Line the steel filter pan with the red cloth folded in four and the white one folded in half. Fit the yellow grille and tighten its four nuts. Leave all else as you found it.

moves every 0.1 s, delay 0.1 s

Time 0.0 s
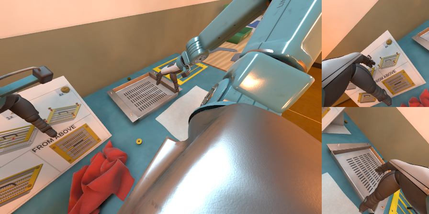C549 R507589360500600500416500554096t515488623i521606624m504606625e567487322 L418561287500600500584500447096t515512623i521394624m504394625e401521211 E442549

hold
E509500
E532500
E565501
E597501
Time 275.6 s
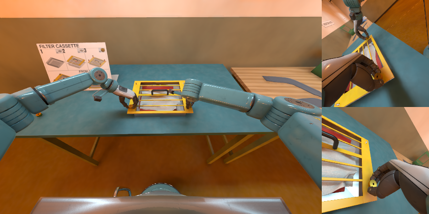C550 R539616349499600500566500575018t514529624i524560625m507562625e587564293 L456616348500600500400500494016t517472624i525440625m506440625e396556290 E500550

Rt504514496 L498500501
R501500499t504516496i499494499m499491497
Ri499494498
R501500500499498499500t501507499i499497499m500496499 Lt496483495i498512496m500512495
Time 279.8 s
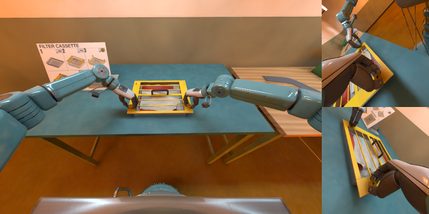C550 R539615349500600500440500580017t514530624i524562625m506562626e608551284 L455615348501600500400501509017t515472624i524441626m507440626e400557291 E500550

R500500501500520500500t504516495i498491497
R501500501500520500500t505518495m500490496
R501500501500520500500t506519494i497490497m499489496
R501500501500520500500m499489495
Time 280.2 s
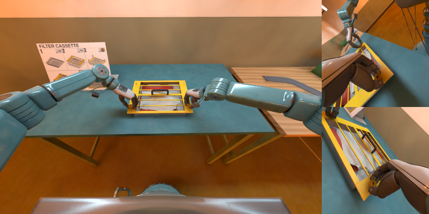C550 R539615349500600500466500594016t513530624i525561625m507562625e607553284 L456615348501600500400501509017t515472624i524441626m507440626e400557291 E500550

R501500501500520500500 Li499508497m498514493
R501500501500521500500e491503506
R501500501499521500500
R500500500499517500500t508520494m500491496
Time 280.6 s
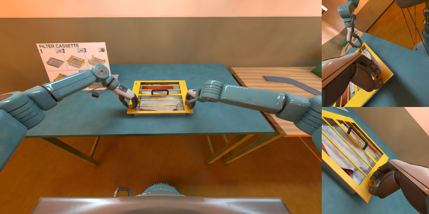C550 R539616349500600500494500600016t511530624i524561625m506561625e604556286 L455616348501600500400501509016t515472624i525441625m506440625e400557291 E500550

R500500500500509500500
Rt510520493i498490496
hold
Rt511520493
Rt507512497i499494498m499494498
R500500500500498500500t501502500i500499500m500499500
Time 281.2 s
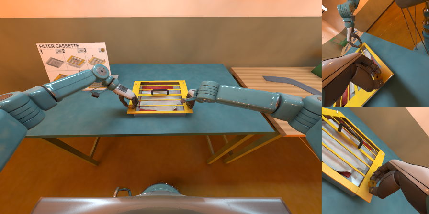C550 R539616349499600500506500600016t511531623i524561625m507561625e601557287 L455616348501600500400501509016t515472624i525441625m506440625e400557291 E500550

R500500500500496500500t500499500i500501500m500501500
R499500500500496499500t500499500i499501500m500501500
R499501500499488499500t500498500i499502500m500502500
R499501500499469500500t500497500i500502500m500502500
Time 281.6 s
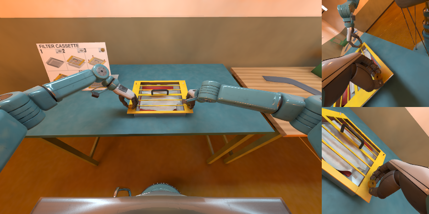C550 R539616349500600500501500600019t510529624i524563625m507563625e602556287 L455616348501600500400501509016t515472624i525441625m506440625e400557291 E500550

R499501499499456500500t502495500i500506500m500506500e517486490
R500500500500456501500t503497501i500506500m500506500e511480496
R500499501501461501500t504499501
R500499501501470501500t503500500i500501500m500501500
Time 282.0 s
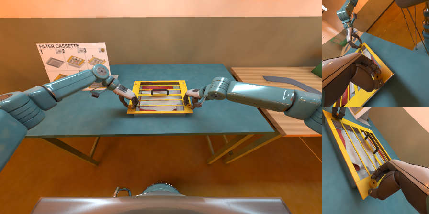C550 R539616348500600499450501586029t512525624i524568625m507568625e607551284 L455616348501600500400501509016t515472624i525441625m506440625e399557291 E500550

R500500501500483500500i500499500
hold
hold
hold
